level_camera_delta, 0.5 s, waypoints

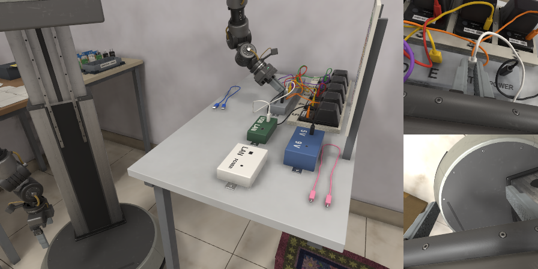R -612 786 705, 0 100 -1, -34 1 94, 110. L 308 379 1016, 69 61 -39, -49 0 -87, 11. Base. Camera 1239, -2 48 87, 100 4 0

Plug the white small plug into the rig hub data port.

R500499500499500500500 L500515500500500501489 B500500500
